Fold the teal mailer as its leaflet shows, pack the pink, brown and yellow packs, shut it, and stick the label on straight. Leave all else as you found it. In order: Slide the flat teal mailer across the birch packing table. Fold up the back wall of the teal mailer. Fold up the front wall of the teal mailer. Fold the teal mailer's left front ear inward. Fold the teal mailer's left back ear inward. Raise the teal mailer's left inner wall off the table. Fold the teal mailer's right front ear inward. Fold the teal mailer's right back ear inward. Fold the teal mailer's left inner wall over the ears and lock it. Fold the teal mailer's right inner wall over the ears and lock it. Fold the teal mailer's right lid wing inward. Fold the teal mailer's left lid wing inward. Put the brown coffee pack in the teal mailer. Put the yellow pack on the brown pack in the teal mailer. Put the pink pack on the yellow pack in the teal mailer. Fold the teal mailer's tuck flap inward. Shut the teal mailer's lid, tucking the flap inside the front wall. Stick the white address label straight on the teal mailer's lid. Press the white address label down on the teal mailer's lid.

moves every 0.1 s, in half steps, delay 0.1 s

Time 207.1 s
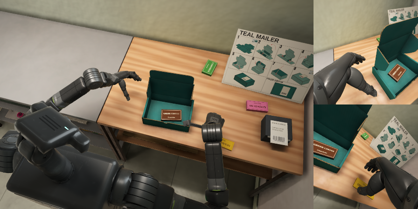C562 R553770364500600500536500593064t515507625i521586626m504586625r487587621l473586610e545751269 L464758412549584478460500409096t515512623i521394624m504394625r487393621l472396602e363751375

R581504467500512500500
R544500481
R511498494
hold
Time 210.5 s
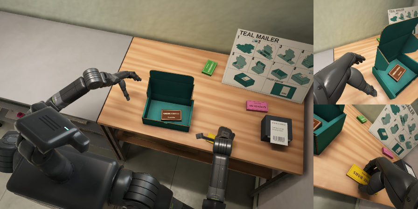C562 R566794359501600500541500591042t516517624i521573625m504573625r487571622l472590609e538756261 L464758412549584479460500409096t515512623i521394624m504394625r487393621l472396602e363751375

R498476499i500494499m500496499
R499454502i500493499
R499428502r500497499
R497412501t499512498
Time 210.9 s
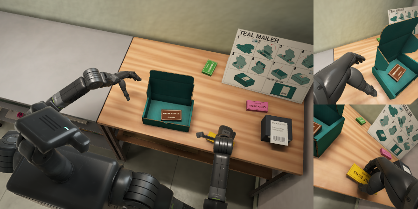C562 R566789359501600500541500591041t516517624i521573625m504573625r487571622l472590609e539755261 L464758412549584478460500409096t515512623i521394624m504394625r487393621l472396602e363751375

R498396499
R498394499
R498424499
R496466498499500502500
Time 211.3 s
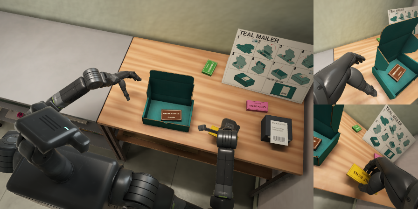C562 R566771359501600500541499591041t516517624i521573625m504573625r487571622l472590609e545749263 L464758412549584478460500409096t515512623i521394624m504394625r487393621l472396602e363751375

hold
hold
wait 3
R499498502
hold
